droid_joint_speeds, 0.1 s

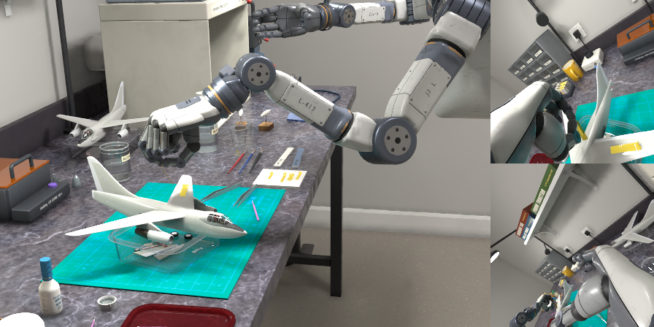R joints 57 70 -62 126 -103 2 -87, 435 -45 327, 1 100 2, 100 -1 0, 96, tips 15 -12 123, 21 106 124, 4 106 125, -13 107 122, -28 104 102. L joints 28 32 20 88 15 -69 4, 538 484 145, 29 15 -95, -84 -43 -33, 0, tips 18 -39 106, 19 -50 108, 7 -45 63, -10 -43 56, -22 -42 51. Torso joints 530. Camera 130 1482 505, 24 -92 -32, -97 -24 -4

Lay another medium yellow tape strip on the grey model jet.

[0.00, 0.00, 0.01, 0.00, 0.00, 0.00, 0.00, 0.00, 0.000, 0.000, 0.000, 0.000, 0.000, 0.000, 0.000, 0.000, 0.000, 0.000, 0.000, 0.000, 0.000, 0.000, 0.000, 0.79, 0.12, -0.30, -1.17, -0.53, 0.06, 0.28, 1.00, 0.000, 0.000, 0.000, 0.000, 0.000, 0.000, 0.000, 0.000, 0.000, 0.000, 0.000, 0.000, 0.000, 0.000, 0.000, 0.000]
